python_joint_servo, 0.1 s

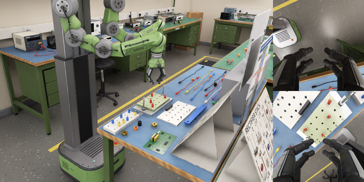R joints -34 14 44 51 128 136 -63, 504 85 933, 2 1 -100, -71 -70 -2, 23, tips 19 -19 146, 18 20 147, -18 19 146, -18 -19 147. L joints 70 -13 59 66 121 147 -60, 220 580 921, 0 0 -100, 36 93 0, 30, tips 18 23 146, 18 -23 147, -18 -23 147, -18 23 147. Torso joints 761. Base. Camera 1146 -1034 1472, -52 74 -43, 81 58 3
right.servo_j([-0.587, 0.243, 0.761, 0.883, 2.242, 2.382, -1.093])
right.gripper.move(0.023)
right.move_thumb(0.019, -0.019, 0.146)
right.move_index(0.018, 0.020, 0.147)
right.move_middle(-0.018, 0.019, 0.146)
right.move_ring(-0.018, -0.019, 0.147)
left.servo_j([1.225, -0.221, 1.021, 1.157, 2.113, 2.562, -1.051])
left.gripper.move(0.030)
left.move_thumb(0.018, 0.023, 0.146)
left.move_index(0.018, -0.023, 0.147)
left.move_middle(-0.018, -0.023, 0.147)
left.move_ring(-0.018, 0.023, 0.147)
torso.move(0.761)
base.move(0.000, 0.000, 0.000)

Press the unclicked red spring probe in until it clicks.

right.servo_j([-0.592, 0.201, 0.686, 0.932, 2.307, 2.288, -1.024])
right.move_ring(-0.018, -0.020, 0.147)
left.servo_j([1.222, -0.216, 1.016, 1.156, 2.115, 2.558, -1.046])
left.move_thumb(0.018, 0.023, 0.147)
